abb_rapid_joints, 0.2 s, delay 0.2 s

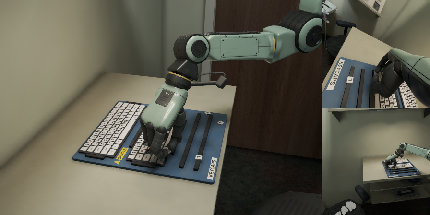R joints -61 23 73 18 -64 -31, 323 590 31, 0 -1 -100, 2 100 -1, 2, tips 22 40 129, 25 69 131, 8 54 76, -13 52 68. Torso joints 728. Base. Camera -91 1157 537, 53 -70 -47, -80 -61 0
MoveAbsJ [-60.9,22.9,72.7,18.2,-63.6,-31.5], vmax, fine, tool0;
g_MoveTo 2.4;
Set_thumb [22.4,39.6,128.7];
Set_index [24.7,68.6,131.3];
Set_middle [8.3,53.8,75.9];
Set_ring [-13.3,51.6,67.7];
Set_torso [727.8];
Set_base [0.0,0.0,0.0];

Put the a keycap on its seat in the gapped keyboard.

MoveAbsJ [-54.8,33.5,53.9,32.1,-67.5,-61.7], vmax, fine, tool0;
g_MoveTo 0.3;
Set_thumb [23.4,46.4,125.6];
Set_index [25.6,62.7,128.5];
Set_middle [8.4,52.9,76.6];
Set_ring [-13.3,50.8,67.3];
Set_base [-0.1,0.0,0.0];
